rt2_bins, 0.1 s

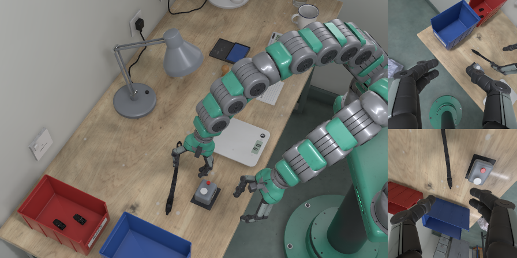R 718 74 177, 30 15 -94, -94 23 -26, 65, tips 0 -41 145, 12 41 146, -12 41 147. L 578 269 295, 57 6 -82, 28 -95 13, 52, tips 0 35 145, 12 -34 147, -12 -34 147. Camera 728 848 1502, -2 -57 -82, -100 5 -1

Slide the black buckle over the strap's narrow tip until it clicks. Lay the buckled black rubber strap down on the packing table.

0 124 128 135 129 124 128 122 128 128 128 128 128 128 128 128 128 128 128 128 128 128 128 148 128 128 128 128 128 128 128 128 128
